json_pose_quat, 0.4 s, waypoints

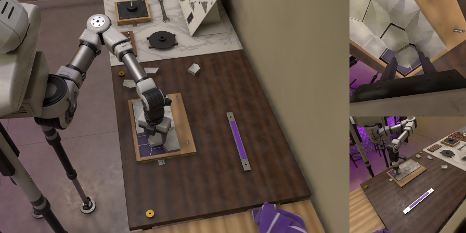R 566 18 51, 0 1 -100, 91 -42 0, 55. Base. Camera 574 -752 1154, 5 62 -78, 100 -8 0
{"arm": {"position": [0.566, 0.018, 0.051], "rotation": [0.002, -0.842, -0.540, -0.001], "gripper": 0.055}, "base": [0.000, 0.000, 0.000]}

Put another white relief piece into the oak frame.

{"arm": {"position": [0.568, 0.019, 0.041], "rotation": [0.002, -0.844, -0.536, -0.001], "gripper": 0.046}}
